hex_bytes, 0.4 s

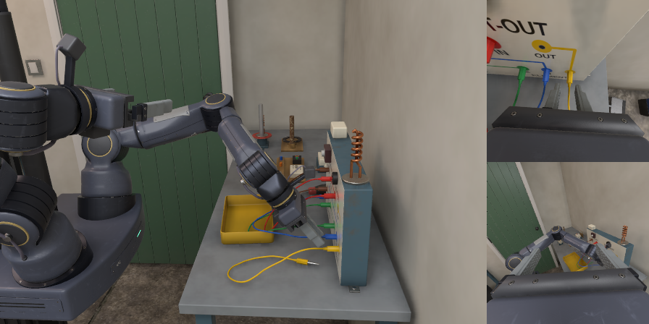R -189 139 680, 41 13 90, 90 12 -43, 110. L 152 525 847, 61 79 -7, -12 0 -99, 28. Base. Camera 625, -2 36 93, 100 5 0

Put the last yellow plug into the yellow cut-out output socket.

8027FA8058008008000004EA71F6607BE76A867737800800800
